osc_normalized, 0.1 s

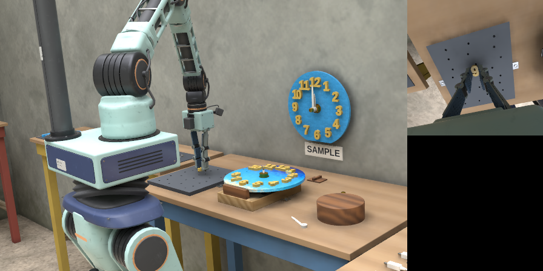R 456 278 51, 0 0 -100, 5 -100 0, 19. Base. Camera -623 -1126 535, 60 77 -21, 77 -63 -8

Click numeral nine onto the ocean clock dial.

[-0.001, -0.047, 0.129, 0.000, 0.000, 0.000, 1.00, 0.000, 0.000, 0.000]
